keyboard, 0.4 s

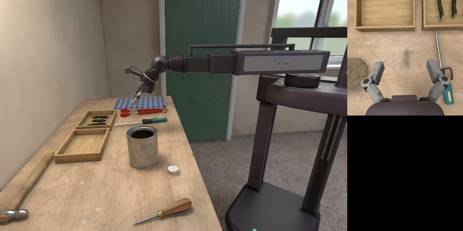R -177 275 865, -60 79 -10, -16 1 99, 70. Camera 1323, 0 37 93, 100 0 0

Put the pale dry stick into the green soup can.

> f41
